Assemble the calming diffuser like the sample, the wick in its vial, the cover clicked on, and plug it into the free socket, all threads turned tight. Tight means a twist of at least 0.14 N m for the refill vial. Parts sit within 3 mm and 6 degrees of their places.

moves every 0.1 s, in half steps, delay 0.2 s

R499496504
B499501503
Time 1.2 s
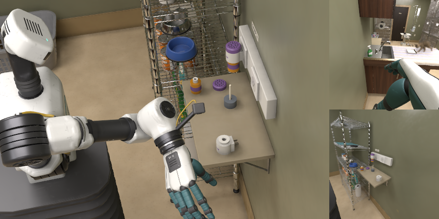C544 R499753432556579475486479403096t515488623i521606624m504606625r487607622l472604602e407695433

B497505512
B494511525
B491516538
B488521549
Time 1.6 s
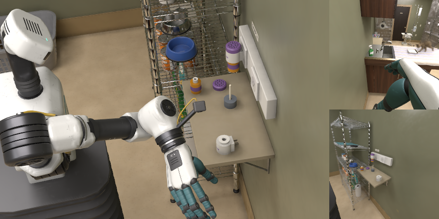C544 R500753435557579476488479403096t515488623i521606624m504606625r487607622l472604602e408695434

B485525558
B482529567
B481530572
B480531576
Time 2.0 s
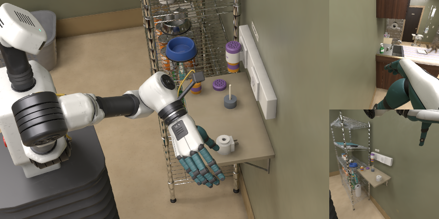C544 R505753463560579485503479402096t515488623i521606624m504606625r487607622l472604602e413694447

B479532578
B479532578
B480532576
B482530571
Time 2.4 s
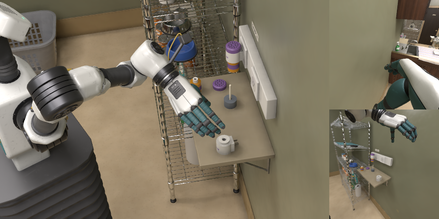C544 R504753503562579499525479406096t515488623i521606624m504606625r487607622l472604602e418695466

B484527564
B485523557
B488519546
B491515535
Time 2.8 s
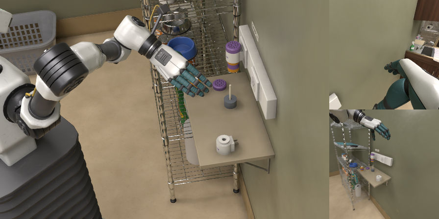C544 R495752538561579511544479413096t515488623i521606624m504606625r487607622l472604602e419695485

B495510522
B498504510
hold
hold
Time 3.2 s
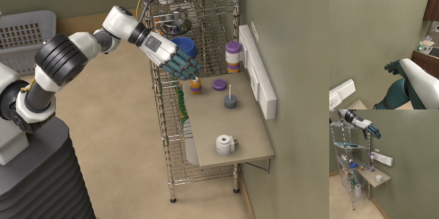C544 R488752553560579517551479417096t515488623i521606624m504606625r487607622l472604602e418696495

hold
hold
hold
R495496503m500499500
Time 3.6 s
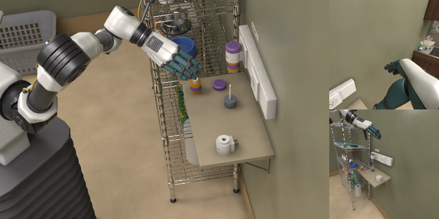C544 R489753553559579517552479417096t515488623i521606624m504606625r487607622l472604602e418695495

Ri498500500m500488501r500494501l500499500
Ri496500500m500457488r500467498l502482507
Ri495500500m502442464r502438474l505451500
Rm502456455r502444453l507437474
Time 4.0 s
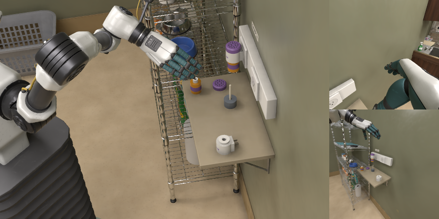C544 R489753553559579517552479417096t515488623i520606624m504599626r487603622l472603603e418695495

Ri498500500m502480465r503469452l505456455
Rl503484459
Rm500498493
Rm500499495l501500496
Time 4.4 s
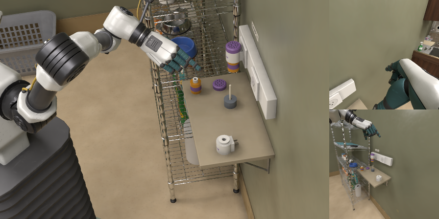C544 R489753553559579517551479417072t515488623i516604624m506545580r490540575l478538573e418695495

R500498502500498502500t500510501i500490501r500501496l500500497
R502498500495492507500t500512501i500489501l500500498
R509502497489482514500t500514501i500486501
R515508495483472525500t500512500i500487500
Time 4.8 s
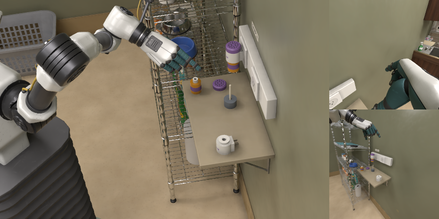C544 R489753553559579517553479418063t515493624i516599625m506543574r490540568l479539561e418696495

R522512490478462533500t500513500i500487500
R524514488476454534500t500513500i500488500
R524520488476450532500t500512500i500488500
R524524490477446528500t500510500i500488500
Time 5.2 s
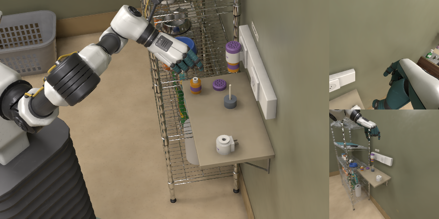C544 R492755551539590517572481433039t515509624i516583625m506543574r490541567l478539560e424704486

R524528492477444526500t500509500i500490500
R524530492479442525500t500508500i499496500
R523532494480442521500t500502499i500496499r500500499
R523536498481440517500t501517495i502480494m500500498r500500497l501501498
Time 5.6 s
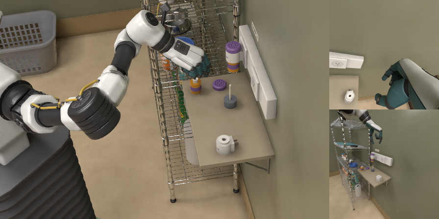C544 R496761548515598512594490467020t515522624i516570625m506543574r490541567l478539560e433722476

R522540502483438513500t500503499i500496499m500501500r500500499l501500500
R521542506484438511500t501515497i501488497m500501498r500500498l500500498
R521544508484436507500t499493502i498511503m500500502r500500501l500500501
R518544513487436506500
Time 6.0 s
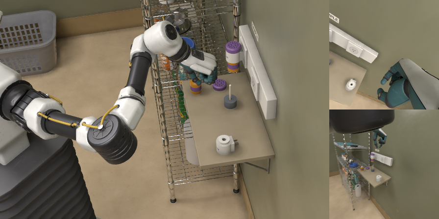C544 R501770547500600503600500508005t515532622i516559623m506543573r490540565l479539559e441742472

R517546519489436504500t499491502m500500502
R517544521490438500500e521584528
R513546527492438497500e525602543
R512548537495438495500e523606551
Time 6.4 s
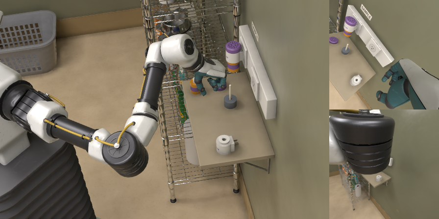C544 R505779549496600493587507549014t515526624i515567625m506544575r490540566l479539560e446759475

R513550541494438491500
R508548548496436487500
R502544557499436484500
R496540568502438480500
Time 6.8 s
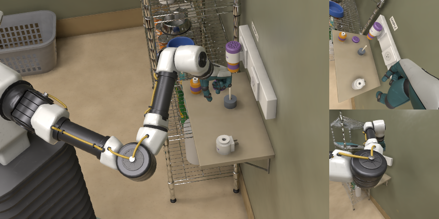C544 R508790556504599489559506581015t515526624i515568625m506544575r490541566l479539560e451778484

R492538580504440476500
R487536585505440474500
R482532586507440473500
R481530586507440473500
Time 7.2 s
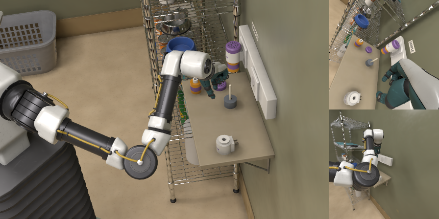C544 R508798570521598496520499598015t515526624i515568625m506544575r490541566l479539560e451793496

R481530586507440473500
R480528588507440475500
R481528586507440475500
R481526582507444475500
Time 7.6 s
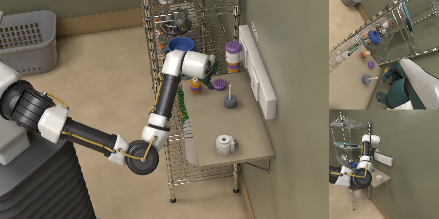C544 R505805588537592513478495597015t515526624i515568625m506544575r490541566l479539560e450804510

R485526574506448477500
R487522563506454481500
R489518549505462485500
R492510533502474488500
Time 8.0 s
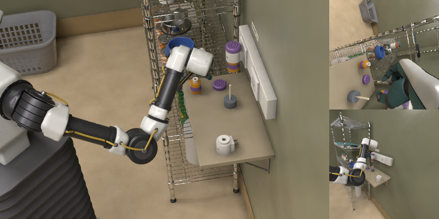C544 R502811605542585532443497582015t515526624i515568625m506544575r490541566l479539560e447811526

R494504519501486492500
R497498508501494496500
hold
hold
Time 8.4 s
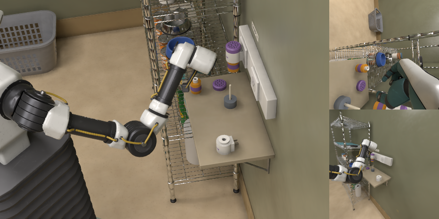C544 R501813612542581541430500572015t515526624i515568625m506544575r490541566l479539560e446811534

hold
hold
R496494499
hold
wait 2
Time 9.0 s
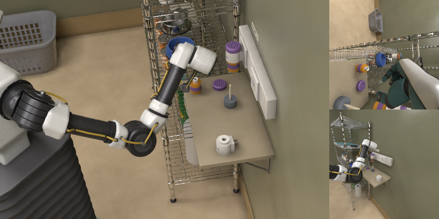C544 R501813612542581541430500571015t515526624i515568625m506544575r490541566l479539560e446811535

R500500500
R506504499
R516516501
R528526501
R538538503
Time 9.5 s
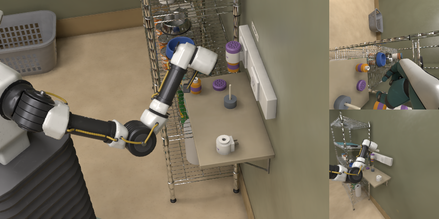C544 R502814611542581541430500571015t515526624i515568625m506544575r490541566l479539560e446811535

R546542502
R548544503
R546544502
R540538501
